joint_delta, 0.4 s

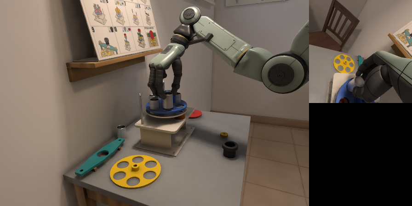R joints 38 26 97 39 -109 -61, 570 -228 203, 0 0 -100, 77 64 0, 28, tips 20 32 148, 31 79 150, 8 79 149, -14 51 67. Torso joints 657. Camera 500 439 397, 17 -93 -32, -99 -15 -6

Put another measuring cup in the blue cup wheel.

R502502487505504499485t502516496i499491498m500492497r500500500
